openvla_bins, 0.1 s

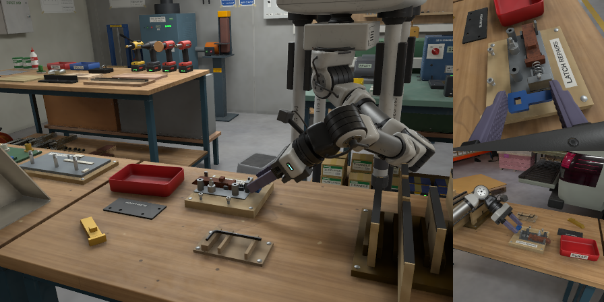R 70 65 855, -70 50 51, 39 -33 86, 53. Base. Camera 404, -4 -94 -33

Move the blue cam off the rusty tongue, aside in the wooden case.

128 132 130 128 128 128 104 128 128 128
